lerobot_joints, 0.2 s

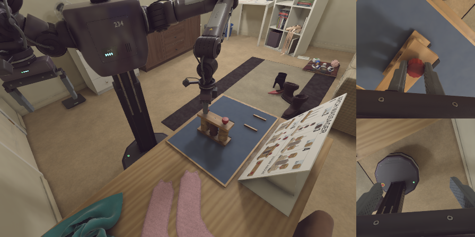R joints -12 133 37 127 -75 44 152, 368 -249 397, 0 0 -100, 0 -100 0, 110. L joints 114 60 -131 118 -68 2 -163, 403 278 157, 0 0 -100, -79 61 0, 26. Torso joints 774. Base. Camera 901 -57 662, -68 26 -68, 43 90 -9
{"right_j1.pos": -11.9, "right_j2.pos": 133.1, "right_j3.pos": 36.8, "right_j4.pos": 126.6, "right_j5.pos": -74.8, "right_j6.pos": 43.9, "right_j7.pos": 151.8, "right_grip.pos": 100, "left_j1.pos": 114.5, "left_j2.pos": 59.6, "left_j3.pos": -130.7, "left_j4.pos": 117.9, "left_j5.pos": -67.5, "left_j6.pos": 1.8, "left_j7.pos": -163.1, "left_grip.pos": 24, "t1.pos": 773.6, "forward.pos": 0.0, "left.pos": 0.0, "turn_left.pos": 0.0}

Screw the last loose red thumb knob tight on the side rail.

{"right_j1.pos": -11.9, "right_j2.pos": 133.1, "right_j3.pos": 36.8, "right_j4.pos": 126.6, "right_j5.pos": -74.8, "right_j6.pos": 43.9, "right_j7.pos": 151.8, "right_grip.pos": 100, "left_j1.pos": 114.2, "left_j2.pos": 59.4, "left_j3.pos": -130.8, "left_j4.pos": 117.8, "left_j5.pos": -67.3, "left_j6.pos": 1.7, "left_j7.pos": -163.1, "left_grip.pos": 38, "t1.pos": 773.5, "forward.pos": -0.1, "left.pos": 0.0, "turn_left.pos": 0.0}
